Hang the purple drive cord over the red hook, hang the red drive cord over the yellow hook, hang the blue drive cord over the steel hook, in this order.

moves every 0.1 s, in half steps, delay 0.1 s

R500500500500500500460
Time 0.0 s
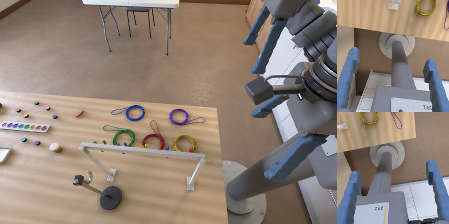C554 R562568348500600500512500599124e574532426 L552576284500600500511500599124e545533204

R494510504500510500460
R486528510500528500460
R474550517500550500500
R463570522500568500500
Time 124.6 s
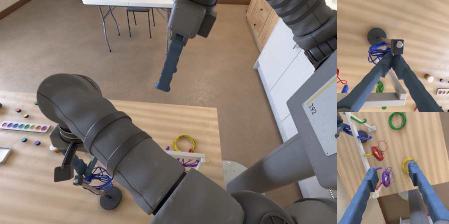C554 R499563320473596497523509597060e559520391 L442612278475594477403477508000e526559245

hold
hold
hold
hold
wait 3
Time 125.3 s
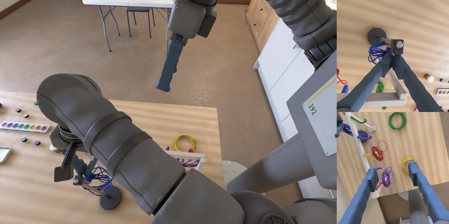C554 R499563320473596497523509597060e559520391 L442612278475594477403477508000e526559245

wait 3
L489500501502500501500
L474500502503500503500
L459504503507500504500
L451508503509500505500
L456520500511500504500
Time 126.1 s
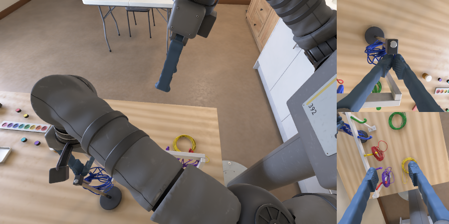C554 R499563320473596497523509597060e559520391 L439612279475594479403476508000e526559249

L465534499511500504500
L477540499510500503500
L486538498506500502500
L494524498504502501500
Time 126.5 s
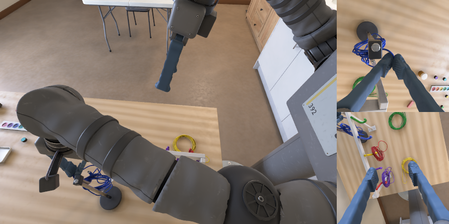C554 R499563320473596497523509597060e559520391 L433617278473595485404474506000e526563255

L498514499
hold
hold
hold
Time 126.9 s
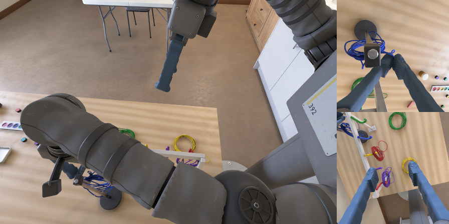C554 R499563320473596497523509597060e559520391 L432620278473595487404473507000e526564254

hold
hold
hold
hold
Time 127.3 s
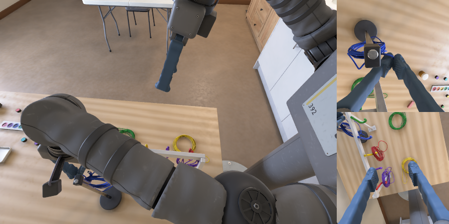C554 R499563320473596497523509597060e559520391 L432620278473595487404473507000e526564253

hold
hold
hold
hold
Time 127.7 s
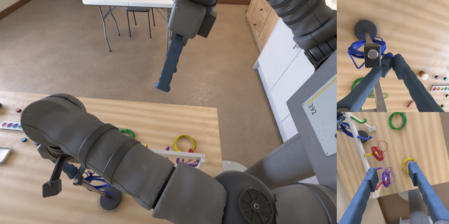C554 R499563320473596497523509597060e559520391 L432620278473595487404473507000e526564253

hold
hold
hold
hold
